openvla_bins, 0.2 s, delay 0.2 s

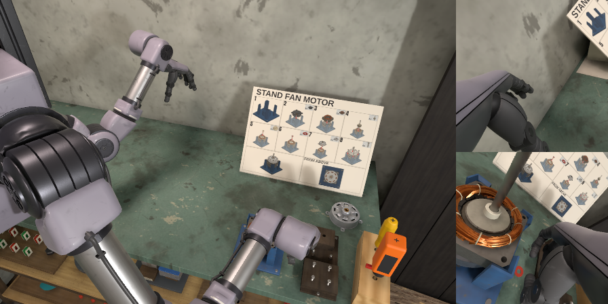R 181 271 894, 5 78 62, 39 -58 71, 16, tips 15 25 108, 23 68 110, 5 43 74, -11 40 66, -27 38 59. L -166 -206 1134, -2 77 64, -66 47 -58, 96, tips 15 12 123, 26 -105 124, 5 -106 125, -16 -106 122, -40 -102 103. Base. Camera 810, 2 -77 -64

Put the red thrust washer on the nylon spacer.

128 128 128 128 128 128 41 128 128 128 128 128 128 128 128 128 128 128 128 128 128 128 128 128 128 128 128 128 255 128 128 128 128 128 128 128 128 128 128 128 128 128 128 128 128 128 128
